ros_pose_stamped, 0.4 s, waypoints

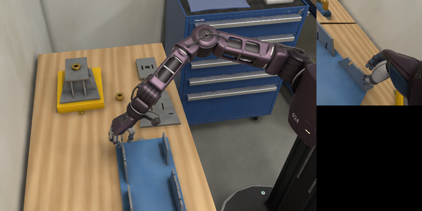R 657 -201 131, -1 0 -100, 100 3 -1, 21, tips 13 22 104, 18 56 106, 3 56 105, -10 58 102, -23 59 92. Base. Camera 820 514 1041, -26 -65 -71, -94 35 2
pose: {position: {x: 0.6571, y: -0.2005, z: 0.1309}, orientation: {x: -0.696, y: -0.718, z: 0.001, w: 0.003}}
gripper: {position: 0.0212}
thumb: {thumb_x: 0.0129, thumb_y: 0.0222, thumb_z: 0.1043}
index: {index_x: 0.0176, index_y: 0.0557, index_z: 0.1056}
middle: {middle_x: 0.0034, middle_y: 0.0564, middle_z: 0.1053}
ring: {ring_x: -0.0105, ring_y: 0.0575, ring_z: 0.1024}
little: {little_x: -0.0231, little_y: 0.0589, little_z: 0.0919}
base: {forward: 0.0000, left: 0.0000, turn_left: 0.000}

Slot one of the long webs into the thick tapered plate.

pose: {position: {x: 0.6621, y: -0.1991, z: 0.1264}, orientation: {x: -0.696, y: -0.718, z: 0.000, w: 0.000}}
gripper: {position: 0.0221}
thumb: {thumb_x: 0.0128, thumb_y: 0.0222, thumb_z: 0.1044}
index: {index_x: 0.0176, index_y: 0.0564, index_z: 0.1057}
middle: {middle_x: 0.0034, middle_y: 0.0567, middle_z: 0.1054}
base: {forward: 0.0001, left: -0.0001, turn_left: 0.000}
